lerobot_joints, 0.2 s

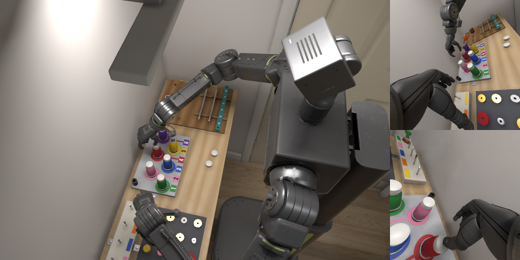R joints 53 35 -78 88 44 -45 28, 557 -89 116, 0 0 -100, 84 54 0, 26, tips 13 12 104, 13 65 106, 5 36 62, -8 34 55, -18 33 50. L joints 17 47 -26 115 63 -69 -19, 452 189 196, 0 0 -100, -57 82 0, 81, tips 13 10 103, 18 -89 104, 3 -89 105, -11 -90 102, -24 -88 86. Torso joints 819. Base. Camera 236 504 1201, 12 -54 -83, -98 -21 0
{"right_j1.pos": 52.8, "right_j2.pos": 34.9, "right_j3.pos": -77.7, "right_j4.pos": 87.8, "right_j5.pos": 43.7, "right_j6.pos": -45.0, "right_j7.pos": 27.7, "right_grip.pos": 32, "right_thumb_x.pos": 12.6, "right_thumb_y.pos": 12.5, "right_thumb_z.pos": 104.2, "right_index_x.pos": 12.6, "right_index_y.pos": 65.3, "right_index_z.pos": 105.6, "right_middle_x.pos": 4.8, "right_middle_y.pos": 36.4, "right_middle_z.pos": 61.9, "right_ring_x.pos": -8.0, "right_ring_y.pos": 33.6, "right_ring_z.pos": 55.0, "right_little_x.pos": -17.6, "right_little_y.pos": 33.2, "right_little_z.pos": 49.8, "left_j1.pos": 17.4, "left_j2.pos": 47.2, "left_j3.pos": -25.5, "left_j4.pos": 115.2, "left_j5.pos": 63.3, "left_j6.pos": -69.3, "left_j7.pos": -19.1, "left_grip.pos": 100, "left_thumb_x.pos": 12.6, "left_thumb_y.pos": 10.3, "left_thumb_z.pos": 103.3, "left_index_x.pos": 17.7, "left_index_y.pos": -89.0, "left_index_z.pos": 104.3, "left_middle_x.pos": 3.3, "left_middle_y.pos": -89.5, "left_middle_z.pos": 105.3, "left_ring_x.pos": -10.6, "left_ring_y.pos": -90.1, "left_ring_z.pos": 102.1, "left_little_x.pos": -23.7, "left_little_y.pos": -87.9, "left_little_z.pos": 85.8, "t1.pos": 819.3, "forward.pos": 0.0, "left.pos": 0.0, "turn_left.pos": 0.0}

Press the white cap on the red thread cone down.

{"right_j1.pos": 51.7, "right_j2.pos": 33.8, "right_j3.pos": -78.1, "right_j4.pos": 85.0, "right_j5.pos": 43.3, "right_j6.pos": -43.0, "right_j7.pos": 26.9, "right_grip.pos": 31, "right_thumb_x.pos": 12.8, "right_thumb_y.pos": 13.0, "right_thumb_z.pos": 104.3, "right_index_x.pos": 12.6, "right_index_y.pos": 64.3, "right_index_z.pos": 105.6, "right_middle_x.pos": 5.3, "right_middle_y.pos": 36.3, "right_middle_z.pos": 61.3, "right_ring_x.pos": -8.0, "right_ring_y.pos": 33.7, "right_ring_z.pos": 54.6, "right_little_x.pos": -17.5, "right_little_y.pos": 33.3, "right_little_z.pos": 49.8, "left_j1.pos": 17.8, "left_j2.pos": 46.9, "left_j3.pos": -25.7, "left_j4.pos": 114.6, "left_j5.pos": 63.4, "left_j6.pos": -69.4, "left_j7.pos": -19.3, "left_grip.pos": 100, "left_thumb_x.pos": 12.6, "left_thumb_y.pos": 10.3, "left_thumb_z.pos": 103.3, "left_index_x.pos": 17.8, "left_index_y.pos": -89.0, "left_index_z.pos": 104.3, "left_middle_x.pos": 3.3, "left_middle_y.pos": -89.5, "left_middle_z.pos": 105.3, "left_ring_x.pos": -10.6, "left_ring_y.pos": -90.1, "left_ring_z.pos": 102.1, "left_little_x.pos": -23.7, "left_little_y.pos": -87.8, "left_little_z.pos": 85.8, "t1.pos": 819.0, "forward.pos": 0.0, "left.pos": 0.0, "turn_left.pos": 0.0}
